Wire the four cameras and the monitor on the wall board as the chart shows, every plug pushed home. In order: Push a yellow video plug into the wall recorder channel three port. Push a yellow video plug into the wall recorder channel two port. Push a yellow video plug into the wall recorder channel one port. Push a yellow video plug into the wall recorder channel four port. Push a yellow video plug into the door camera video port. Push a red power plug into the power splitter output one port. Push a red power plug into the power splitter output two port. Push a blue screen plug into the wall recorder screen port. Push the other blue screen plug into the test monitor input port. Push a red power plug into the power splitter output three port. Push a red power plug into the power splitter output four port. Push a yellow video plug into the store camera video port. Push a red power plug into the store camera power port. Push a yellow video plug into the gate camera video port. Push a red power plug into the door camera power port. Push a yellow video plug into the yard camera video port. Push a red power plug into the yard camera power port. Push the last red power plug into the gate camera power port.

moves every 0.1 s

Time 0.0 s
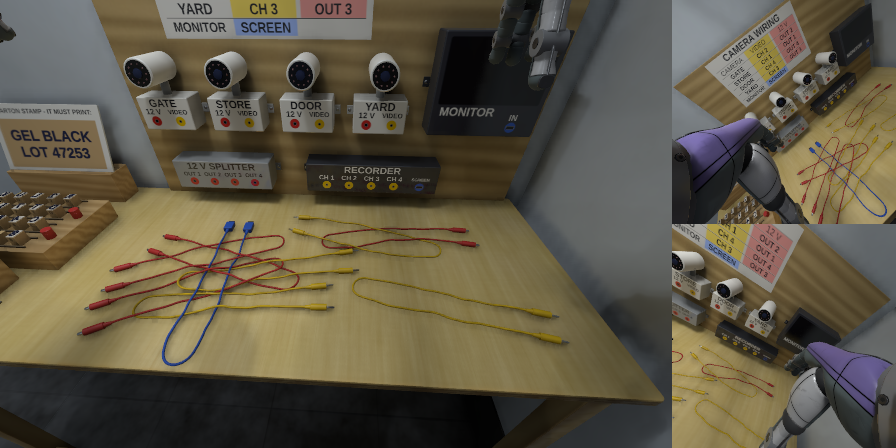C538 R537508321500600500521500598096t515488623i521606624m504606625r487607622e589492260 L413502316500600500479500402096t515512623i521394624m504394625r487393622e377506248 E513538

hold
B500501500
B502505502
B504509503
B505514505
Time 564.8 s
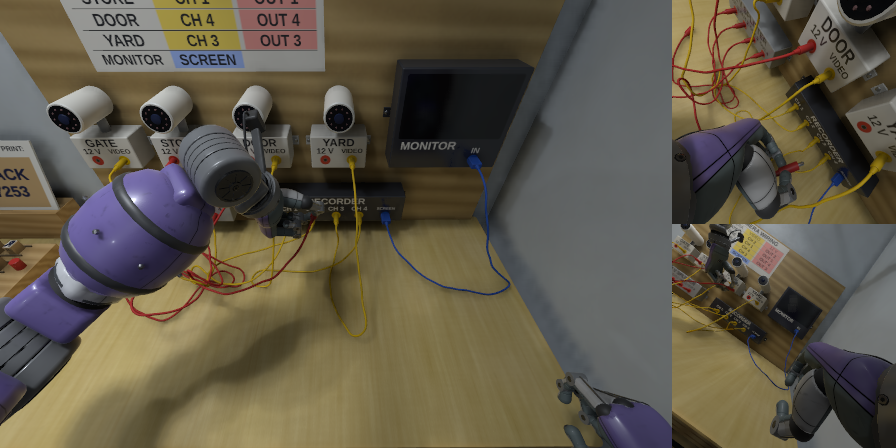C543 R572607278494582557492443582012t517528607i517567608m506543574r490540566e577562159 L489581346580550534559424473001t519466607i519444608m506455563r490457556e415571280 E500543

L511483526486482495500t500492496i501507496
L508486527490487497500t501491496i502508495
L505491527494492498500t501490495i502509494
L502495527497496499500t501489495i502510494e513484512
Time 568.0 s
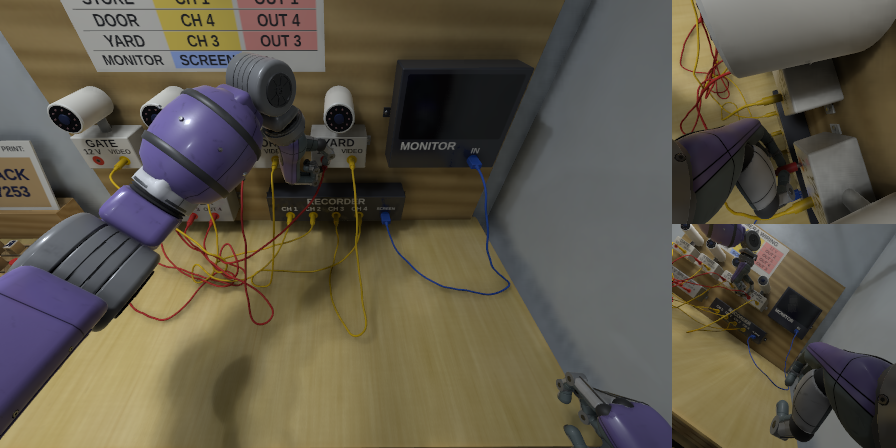C543 R572607278494582557492443582012t517528607i517567608m506543574r490540566e577562160 L492574373575552542557418500000t518465606i519444608m506455563r490457556e434557295 E500543

L500499505i504518487
L500499506
L500498507
L501498508
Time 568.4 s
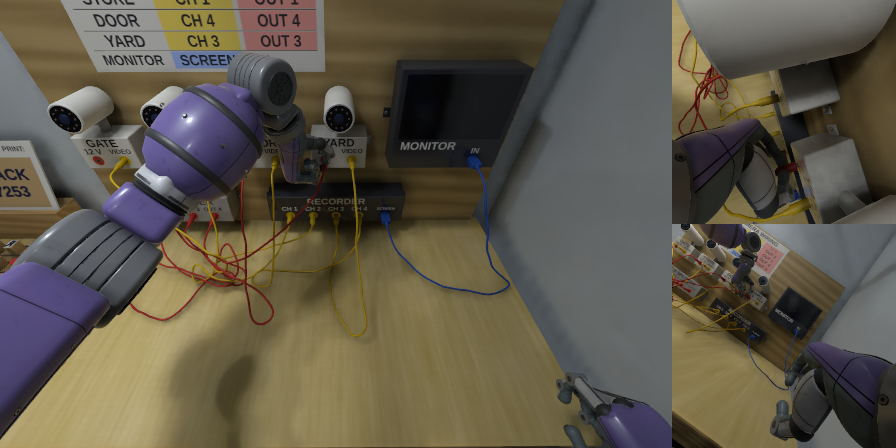C543 R572607278494582557492443582012t517528607i517567608m506543574r490540566e577562160 L492573374575552541557418501000t518464606i518444609m506455563r490457556e435556295 E500543

L500497508
L500497506
L500497506
hold
hold
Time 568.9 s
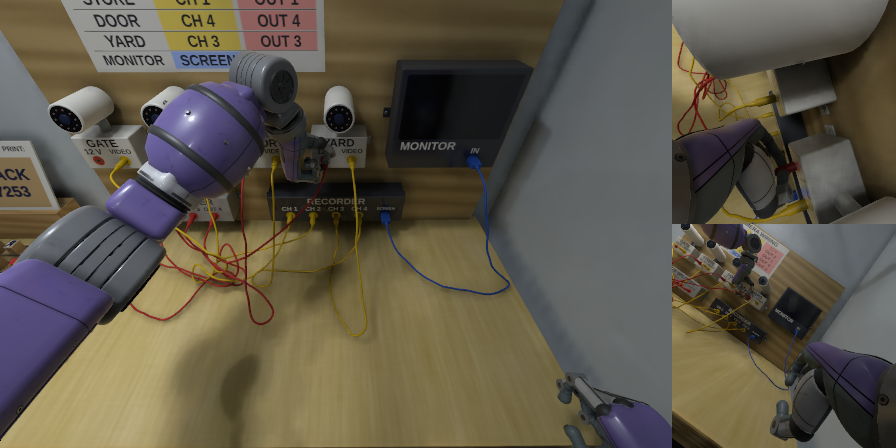C543 R572607278494582557492443581012t517528607i517567608m506543574r490540566e577562160 L492574375575552541557418501000t517464606i518443609m506455563r490457556e436555296 E500543

L500498503t502491496i502510494
L500499500t501500500i500501500
L500500500t500501500i500499500
L499499499t500502500i500498500
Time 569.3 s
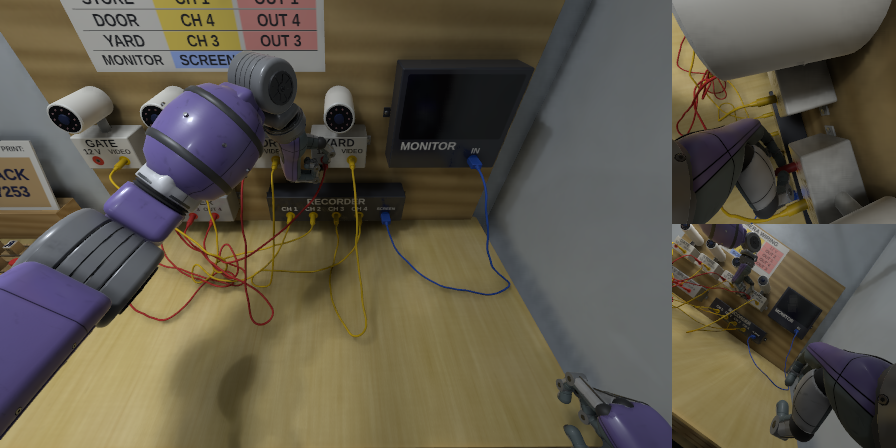C543 R572607278494582557492443582012t517528607i517567608m506543574r490540566e577562159 L492573375575552542557418500001t517465606i518442609m506455563r490457556e435556295 E500543

L494496495t500502500i500498500
L489492489t500503500i500498500
L486485481t500508501i499492499m500501504r500501504
L485480474t500506501m500502507r500503506
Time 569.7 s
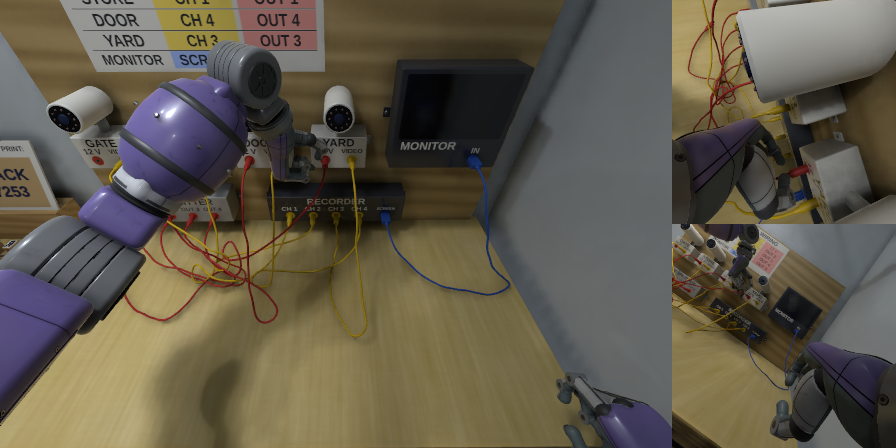C543 R572607278494582557492443582012t517528607i517567608m506543574r490540566e577562159 L487568368575552542557418500009t517470607i518437608m506456565r490458558e430557294 E500543

L483477467500501502500m500502507r500502508e475499493
L478478462500502504500t501501500m500500506e472498491
L467488462501505509500m500499505r500500504e466498487
L456500465501507514500e455491482
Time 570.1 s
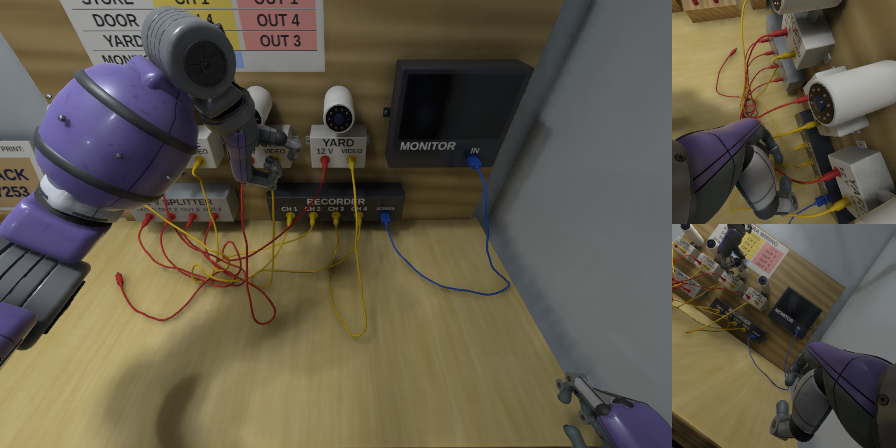C543 R572607278494582557492443582012t517528607i517567608m506543574r490540566e577562160 L475562352571558540565424496013t517472607i517433608m506457573r490460565e418557289 E500543

L450507468502508517500r500500502e447482476
L447510469502509518500e448480471
L446512470502508518500e451479466
L447513472502506517500e458484464
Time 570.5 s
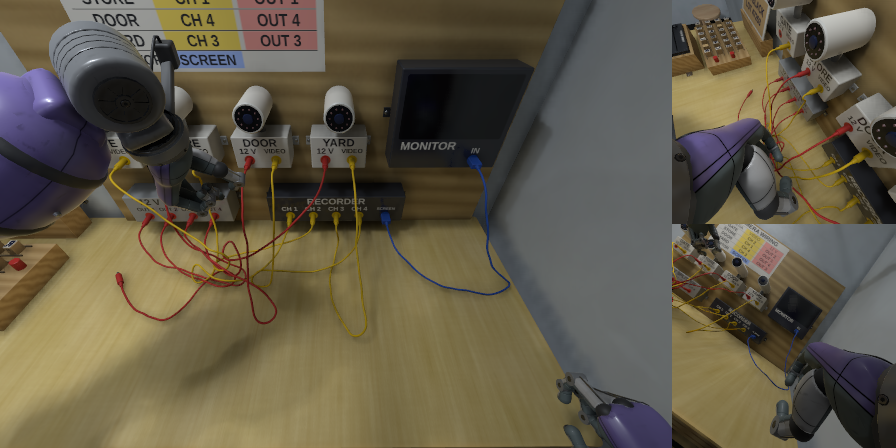C543 R572607278494582557492443582012t517528607i517567608m506543574r490540566e577562159 L452567339557574535582444485013t517473607i517433608m506456574r490460566e396549276 E500543

L444515475501503516500e463490461
L445517481500500513500e469492461
L444519486500496510500
L444521491500493508500
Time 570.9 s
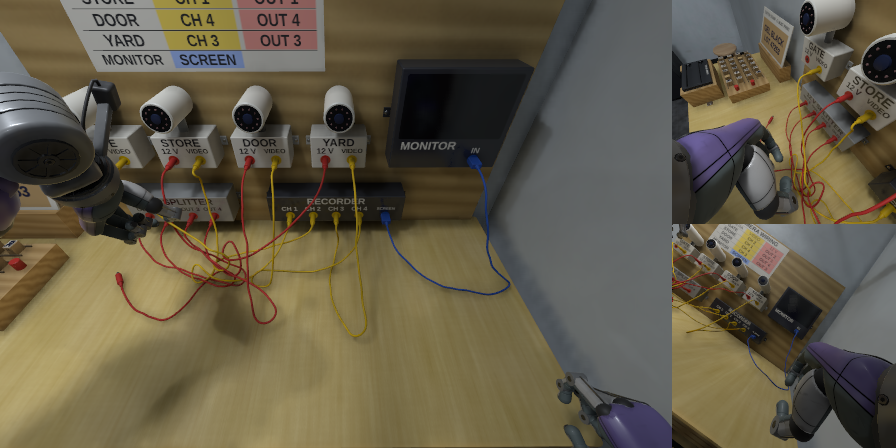C543 R572607278494582557492443582012t517528607i517567608m506543574r490540566e577562160 L427575331542583537591460487013t517473607i517433608m506456574r490460566e382545259 E500543

L443523494500490507500
L443523496500488506500
L443523497500488505500
L442524497500488505500
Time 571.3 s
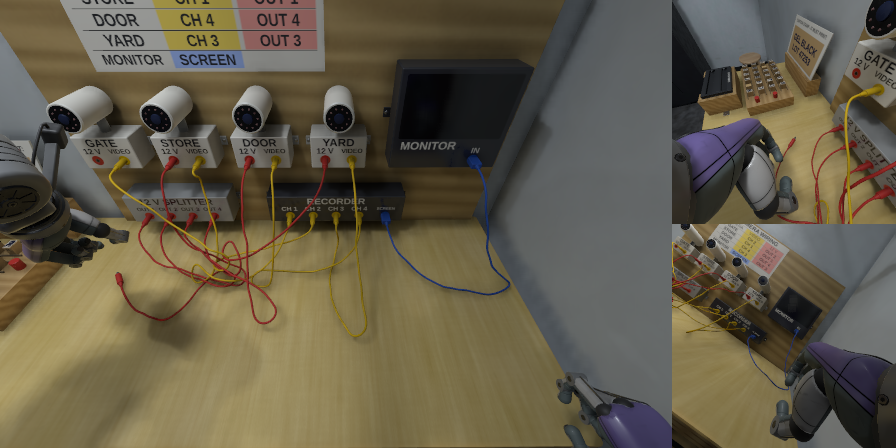C543 R572607278494582557492443582012t517528607i517567608m506543574r490540566e577562159 L401586329529586542594467503013t517473607i517433608m506456574r490460566e375542245 E500543

L446523497500488505500
L449522497500489505500
L462516498500492504500
L475510498501494503500
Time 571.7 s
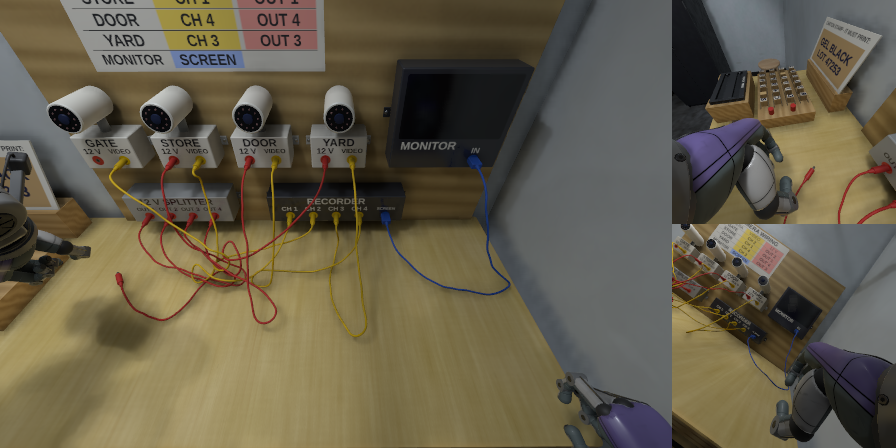C543 R572607278494582557492443582012t517528607i517567608m506543574r490540566e577562159 L383593328518587545595473515013t517473607i517433608m506456574r490460566e374540239 E500543

L487505499
L495503500
hold
L500500500
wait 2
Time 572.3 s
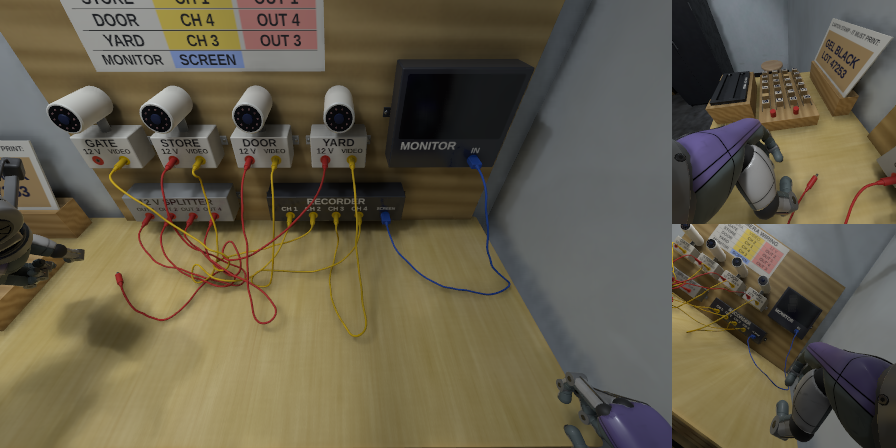C543 R572607278494582557492443582012t517528607i517567608m506543574r490540566e577562159 L379595328515587547595474518013t517473607i517433608m506456574r490460566e373540238 E500543

L502507503499496503500
L503515505499491506500
L504525508499487508500
L505532510499484511500
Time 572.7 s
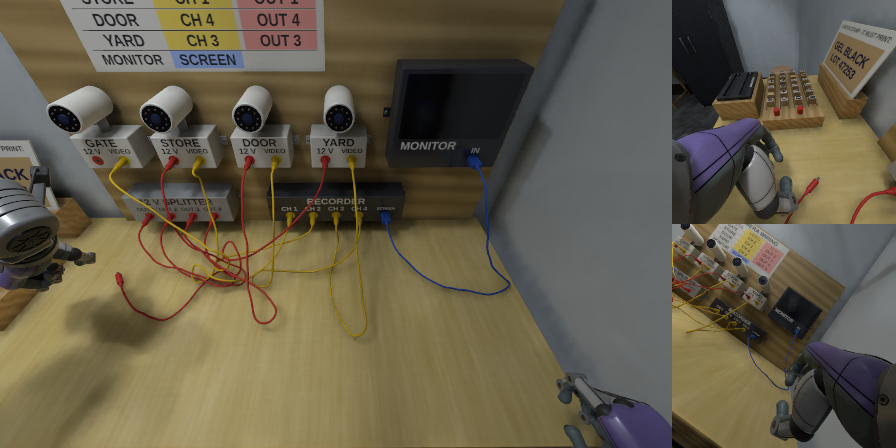C543 R572607278494582557492443582012t517528607i517567608m506543574r490540566e577562159 L379599329506588547594479526013t517473607i517433608m506456574r490460566e376547245 E500543

L506534511499483512500
L506531510499485512500e525528532
L505524507499488509500e521520525
L503516505499492506500e516514517
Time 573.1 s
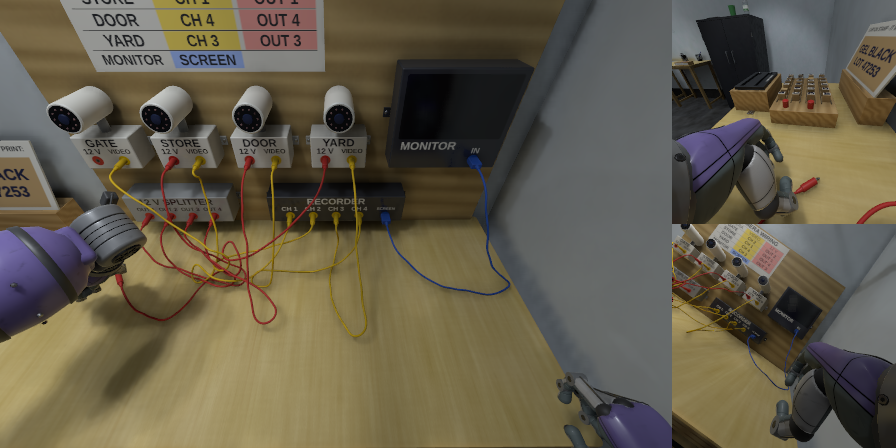C543 R572607278494582557492443582012t517528607i517567608m506543574r490540566e577562159 L381614334479588543587497550013t517473607i517433608m506456574r490460566e386559258 E500543

L501508502500496503500e509507509
L501503501500498502500
hold
hold
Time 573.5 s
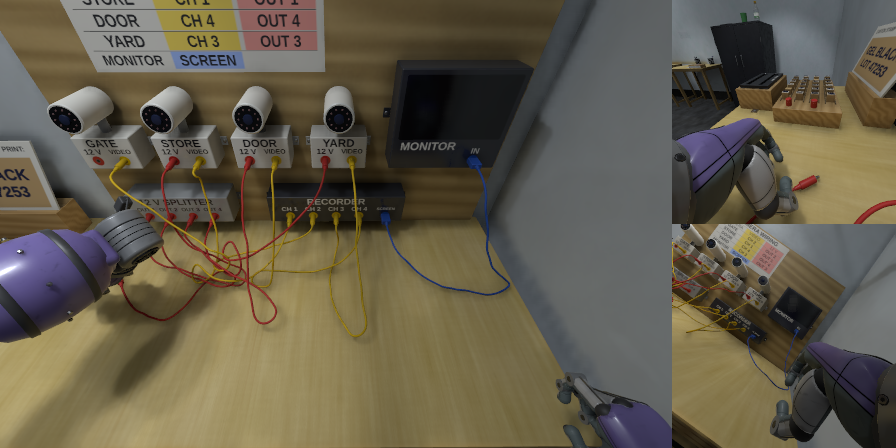C543 R572607278494582557492443582012t517528607i517567608m506543574r490540566e577562160 L381617334474587541585500553013t517473607i517433608m506456574r490460566e389561261 E500543

hold
hold
L497510506
L494519513
L494522514
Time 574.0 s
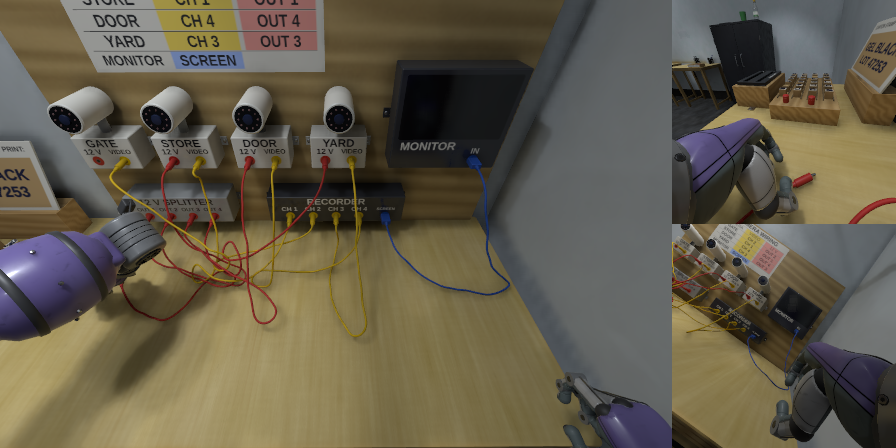C543 R572607278494582557492443582012t517528607i517567608m506543574r490540566e577562160 L380621337474587541585500553013t517473607i517433608m506456574r490460566e391563262 E500543

L494520512
L495517509
L497512506
L499507503
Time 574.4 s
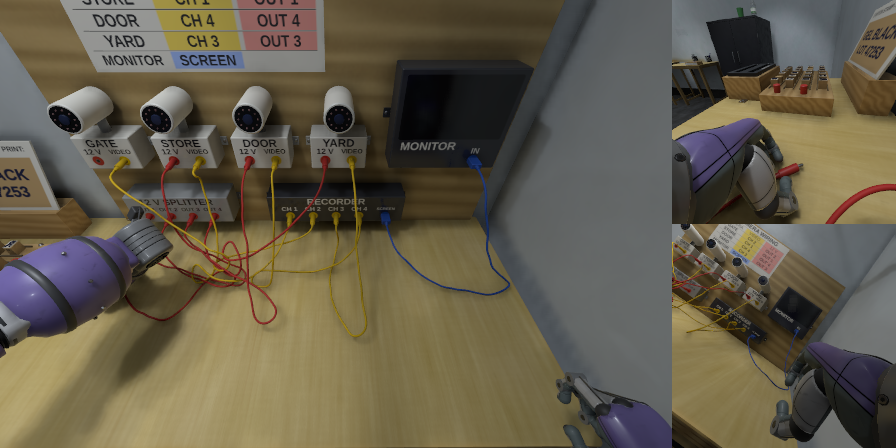C543 R572607278494582557492443582012t517528607i517567608m506543574r490540566e577562160 L377628341474587541585500553013t517473607i517433608m506456574r490460566e395566266 E500543

hold
hold
Lt500497500i500503500
Lt500495500i501505500
hold
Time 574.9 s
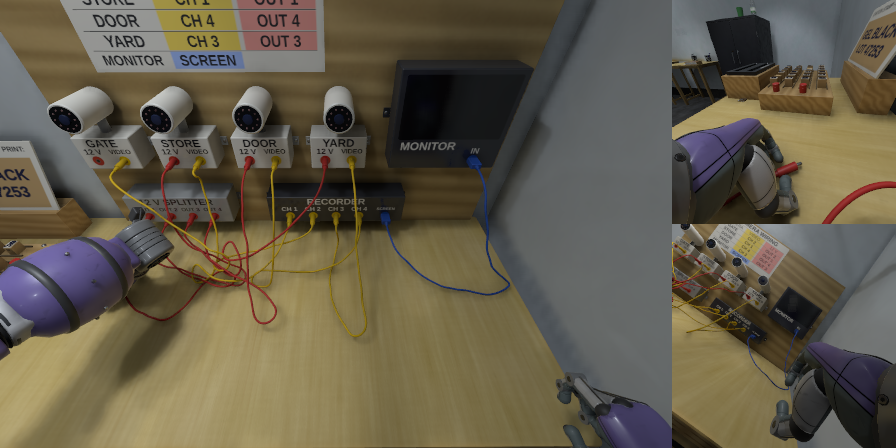C543 R572607278494582557492443582012t517528607i517567608m506543574r490540566e577562160 L377628342474587541585500553010t518470606i518435608m506456574r490460566e395567266 E500543

Li501505500
Li500505500
L499501500i500505500
Lt499498500i500505500
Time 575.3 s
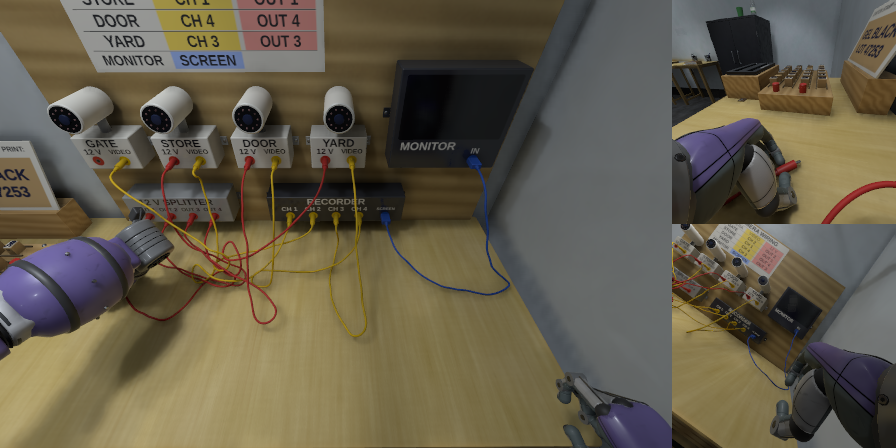C543 R572607278494582557492443582012t517528607i517567608m506543574r490540566e577562160 L377628342474587541585500553004t518468606i518441608m506456574r490460566e395567266 E500543

Lt500497500i501505500
Lt499500500i500501500
Lt500497498i501503498m500500499r500500499
Lt500493496i501507495m500500497r500500497
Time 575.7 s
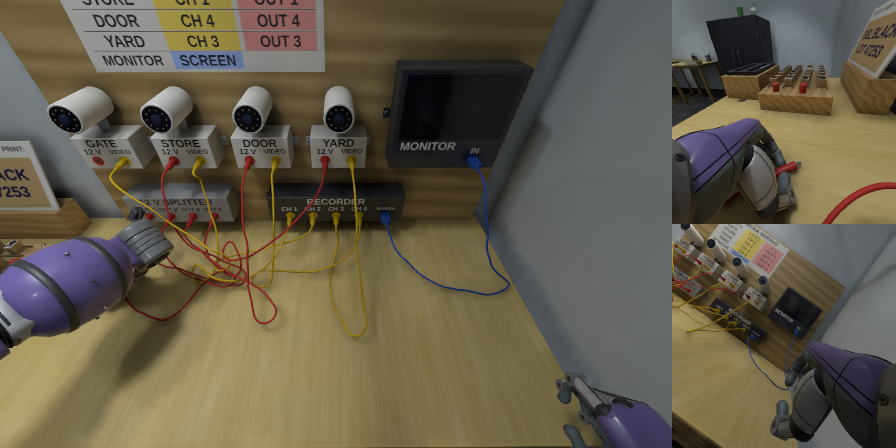C543 R572607278494582557492443582012t517528607i517567608m506543574r490540566e577562160 L377628342474587541585500553002t518467606i519443608m506456574r490460566e395567266 E500543

Lt501490495i502509494
Lt501494498i501506497m500500497r500500497
Lt501497500i501504499m500500497r500500497
Lm500500497
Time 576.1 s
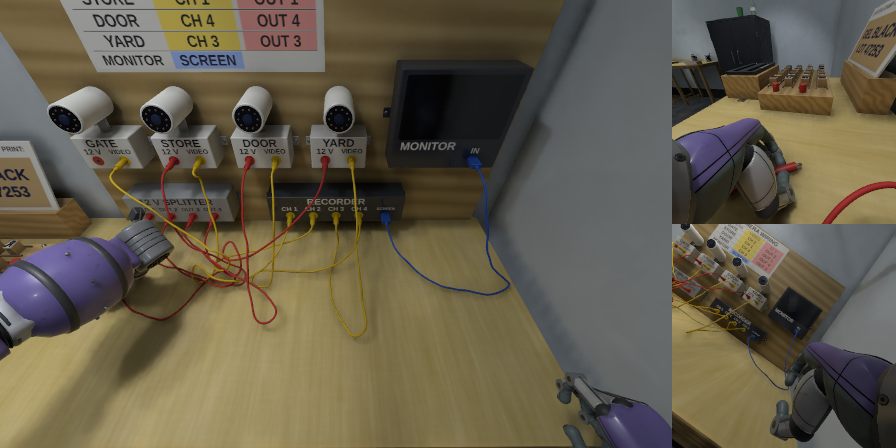C543 R572607278494582557492443582012t517528607i517567608m506543574r490540566e577562160 L377629342474587541585500553000t518465605i519444607m506456570r490460562e395567266 E500543

Lt501496499i501505498m500500497r500500497
Lt501495498i501506497m500500497r500499497
Lt501493497i501507496m500500497
L500500500500501499500t501492496i501508495m500500497r500499497
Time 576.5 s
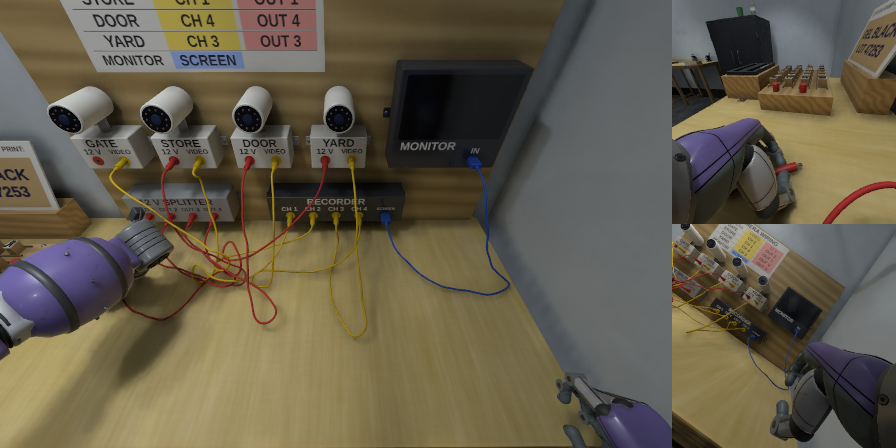C543 R572607278494582557492443582012t517528607i517567608m506543574r490540566e577562160 L377629342474587541585500553000t518465606i519444608m506456567r490459559e395567266 E500543

L499494500501502498500t500496498i500505497m500500497
L497486499502504495500t501497499m500499498r500499498
L493480497505509489500
L490475497507514483500m500499499r500499499e466473468
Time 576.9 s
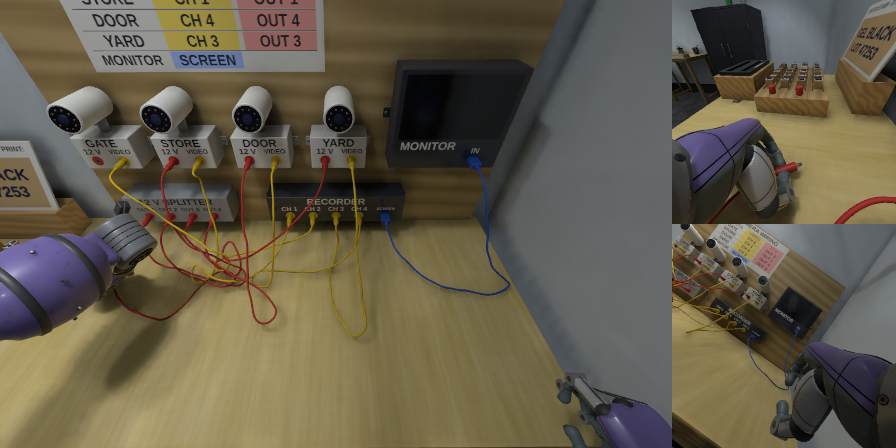C543 R572607278494582557492443582012t517528607i517567608m506543574r490540566e577562159 L376624341485587546588490546001t518466606i519444608m506456563r490458556e389563260 E500543

L490469502507517479500t501496498e468468469
L491464507506519477500
L492463512504519477500t500494498i501506497
L493464515503518479500t501493497i502507496
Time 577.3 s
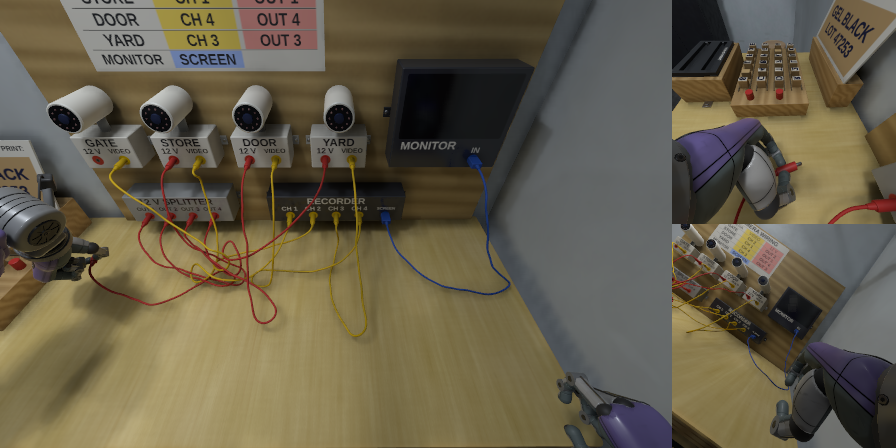C543 R572607278494582557492443582012t517528607i517567608m506543574r490540566e577562159 L374611343520583552590463524001t518466606i519444608m506455563r490457556e379550249 E500543

L495472513503514484500t501492496i502508495
L497482508502509489500t502491496i502509495
L498491504501505494500t502490495i501510494
L499497502t501494497i500507496
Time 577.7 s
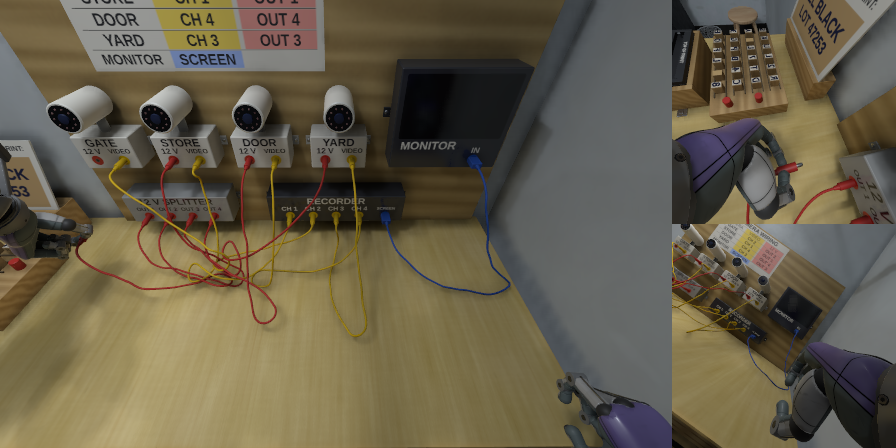C543 R572607278494582557492443582012t517528607i517567608m506543574r490540566e577562159 L373600347548573549582443506001t518465606i520444608m506455563r490457556e378548250 E500543

Lt501497499i500504498
hold
hold
Lt501495498i501505497
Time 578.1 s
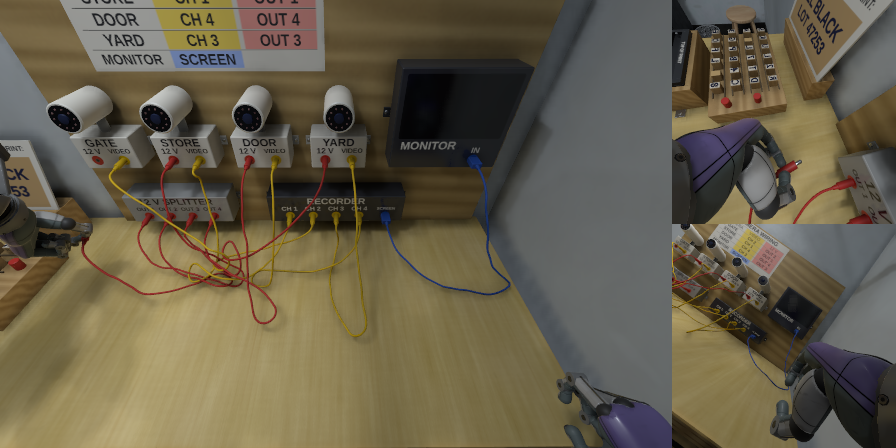C543 R572607278494582557492443582012t517528607i517567608m506543574r490540566e577562159 L373599348548573549582443506001t518466606i519444608m506455563r490457556e378548250 E500543

hold
hold
hold
L501500500
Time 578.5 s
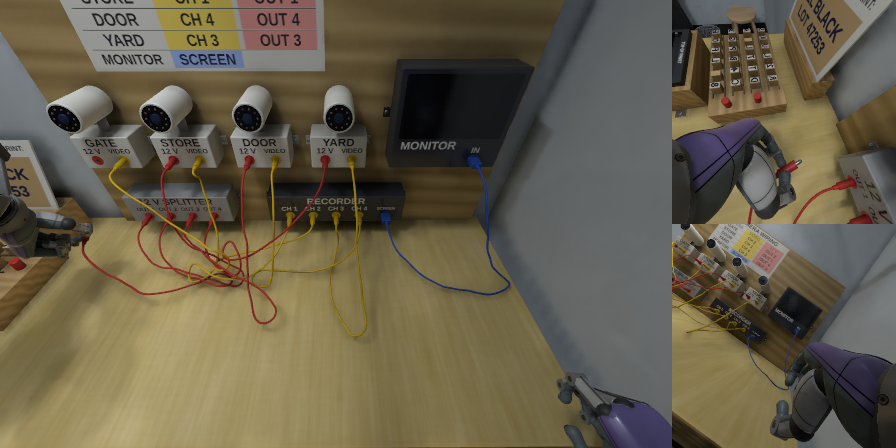C543 R572607278494582557492443582012t517528607i517567608m506543574r490540566e577562159 L373600348548573549582443506001t519466606i519444608m506455563r490457556e378548250 E500543

B500501500
L502500500 B500503500
L504500500 B500504500
L505500500 B500505500
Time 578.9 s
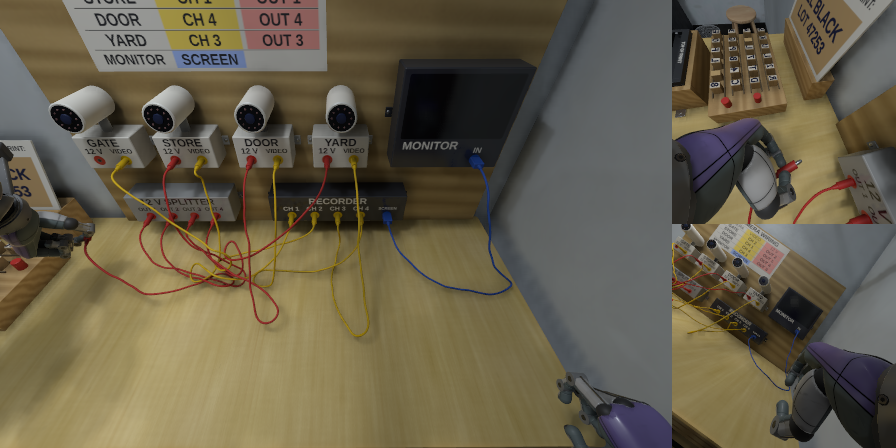C543 R572607278494582557492443582012t517528607i517567608m506543574r490540566e577562159 L375600348548573549582443506001t519466606i519444608m506455563r490457556e379548250 E500543

L506500500 B500506500
L507500500 B499507500
L507500500 B499508500
L509500500 B500509500
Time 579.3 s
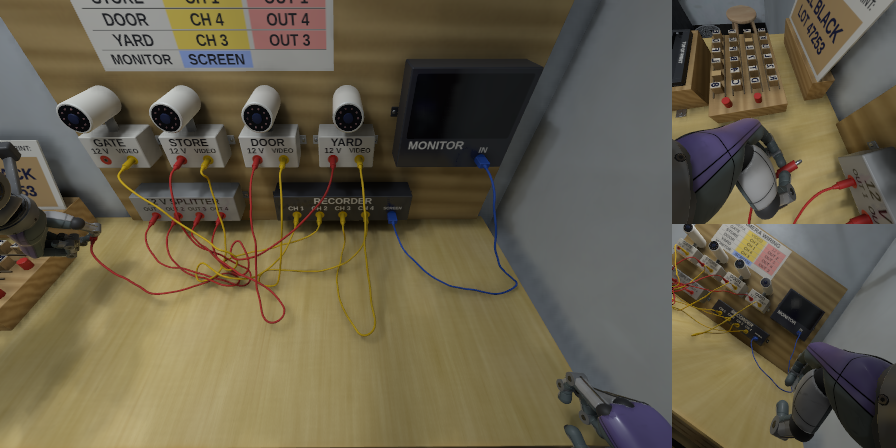C543 R572607278494582557492443582012t517528607i517567608m506543574r490540566e577562160 L378599348548573549582443506001t519466606i519444608m506455563r490457556e379548250 E500543

L510500501 B500510500
L511501501500500499500 B499511500
L513500500 B499513500
L513500500 B499513500
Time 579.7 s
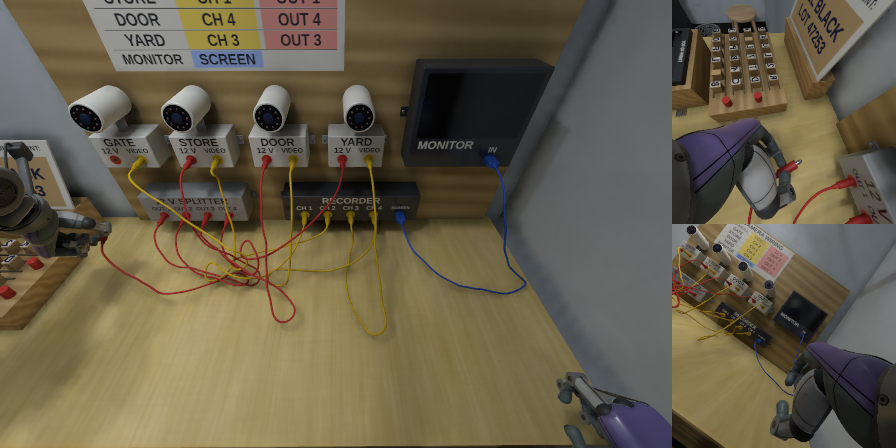C543 R572607278494582557492443582012t517528607i517567608m506543574r490540566e578562160 L383599348548573549581442506001t519466606i519444608m506455563r490457556e379549250 E500543

L513500501 B500514500
L514500501 B500514500
L515500501 B499515500
L516500500 B499515499
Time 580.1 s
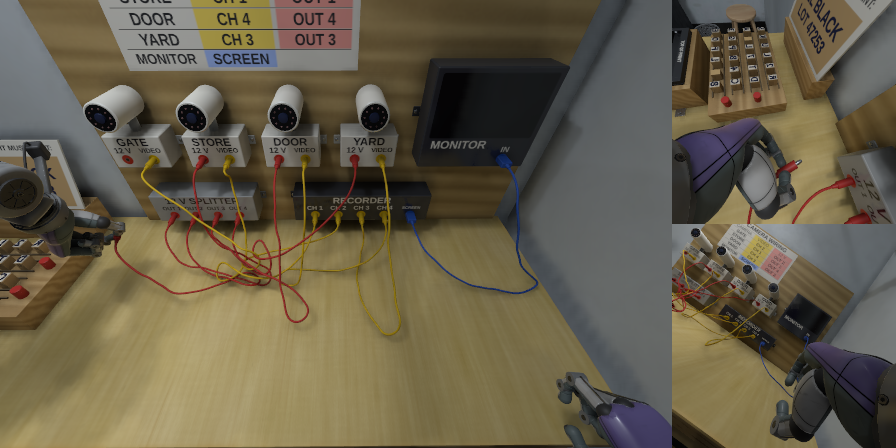C543 R572607278494582557492443582012t517528607i517567608m506543574r490540566e578562159 L389599349548573549581442506001t519466606i519444608m506455563r490457556e380550251 E500543

L515500500 B499516499
L516501501 B499516500
L516501501e502500504 B499516500
L517500501e502499505 B499517500
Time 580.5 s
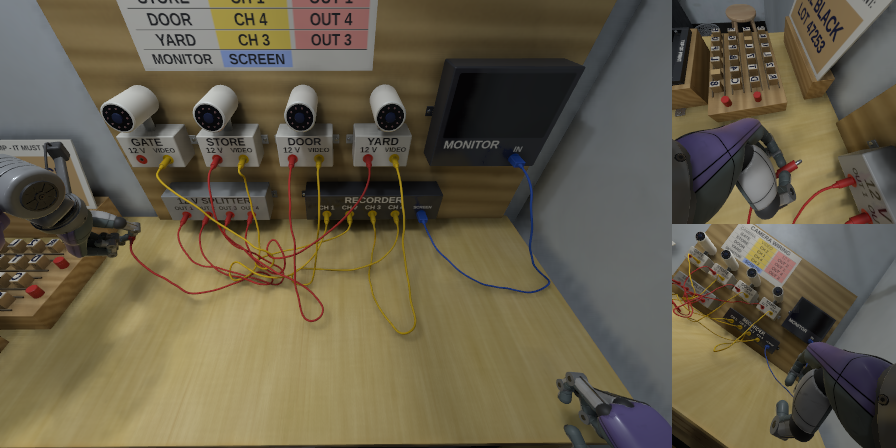C543 R572607278494582557492443582012t517528607i517567608m506543574r490540566e578562160 L396600349548573549581442506001t519466606i519444608m506455563r490457556e381551252 E500543

L517499501 B499517500
L516500501 B500517500
L517500501 B500517500
L517500501 B499516500
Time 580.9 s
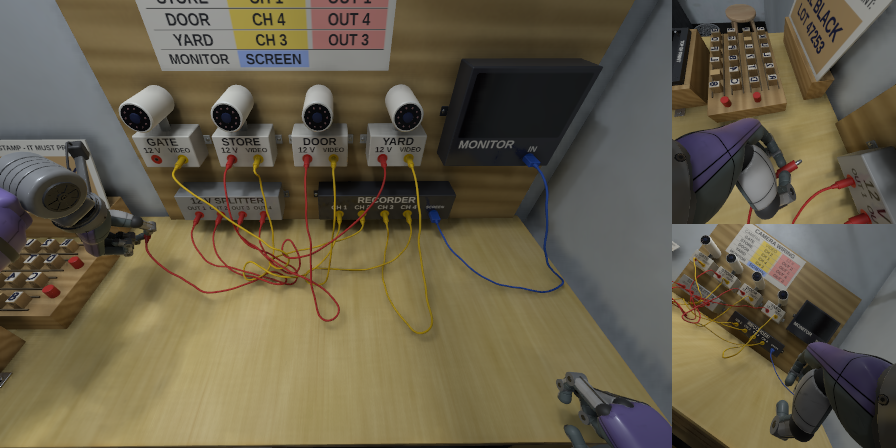C543 R572607278494582557492443582012t517528607i517567608m506543574r490540566e577562159 L403600349548573549581442506001t519466606i519444608m506455563r490457556e381551254 E500543

L516500501 B499516500
L516499500 B499516500
L515500501 B499516500
L515500501 B499515500
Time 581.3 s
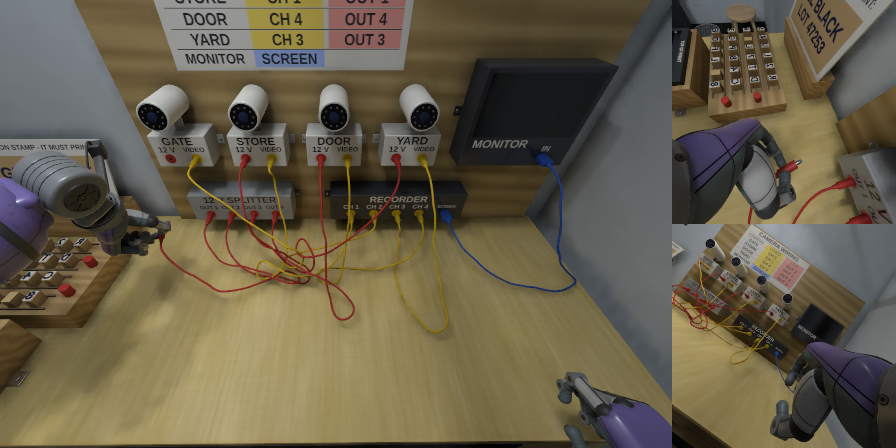C543 R572607278494582557492443582012t517528607i517567608m506543574r490540566e578562159 L411600350548573549581442506001t519466606i519444608m506455563r490457556e384553257 E500543

L515500501 B499514500
L514500501 B500514500
L513500501 B500514500
L512500501 B499513500
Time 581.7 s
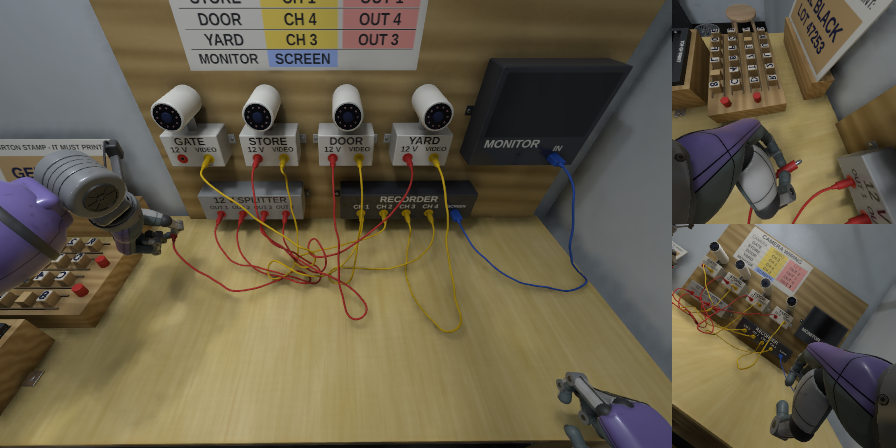C543 R572607278494582557492443582012t517528607i517567608m506543574r490540566e578562159 L417600350548573549581442506001t519466606i519444608m506455563r490457556e385555259 E500543

L512500500 B499511499
L511499500 B500510499
L510500501 B500509500
L508501501 B499508500
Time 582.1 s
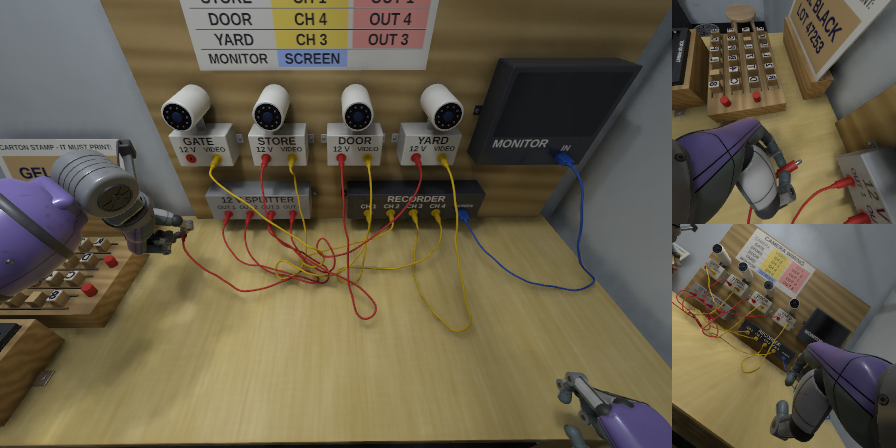C543 R572607277494582557492443582012t517528607i517567608m506543574r490540566e577562159 L421600350548573549581442506001t519466606i519444608m506455563r490457556e387556261 E500543

L507500500 B499508500
L506499499 B500507500
L505500500 B500505500
L504501501 B500503500
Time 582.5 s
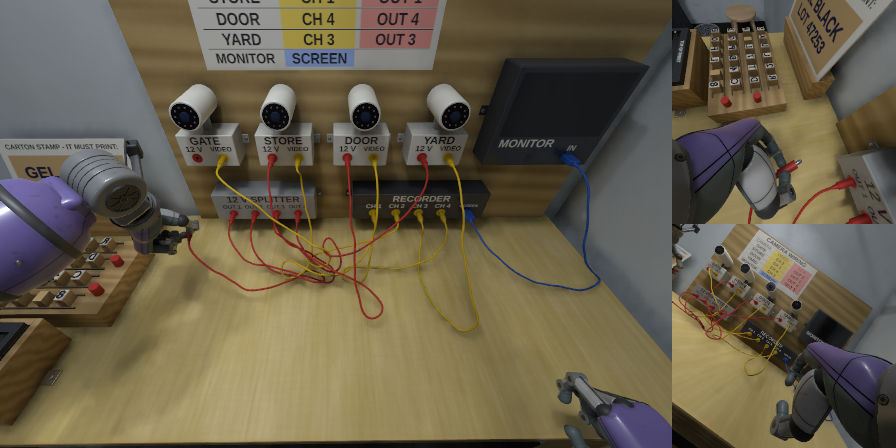C543 R572607277495582557492443582012t517528607i517567608m506543574r490540566e577562159 L424600350548573549581442506001t519466606i519444608m506455563r490457556e388557262 E500543

B500502500
L502499500 B500502500
hold
hold
